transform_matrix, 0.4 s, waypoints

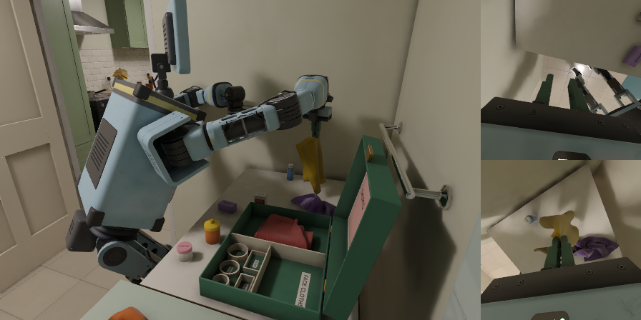R 666 -263 1069, 17 7 -98, 32 -95 -1, 4. L 447 22 1014, 1 0 -100, -82 -58 0, 29. Base. Camera -236 -1012 1389, 53 77 -36, 82 -57 0
right matrix: 0.932 0.321 0.166 0.666 0.314 -0.947 0.066 -0.263 0.179 -0.010 -0.984 1.069; gripper: 0.004
left matrix: 0.575 -0.818 0.008 0.447 -0.818 -0.575 -0.003 0.022 0.007 -0.004 -1.000 1.014; gripper: 0.029
base: 0.000 0.000 0.000

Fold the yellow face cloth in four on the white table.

right matrix: 0.983 0.065 0.173 0.648 0.061 -0.998 0.028 -0.257 0.175 -0.017 -0.984 1.111; gripper: 0.000
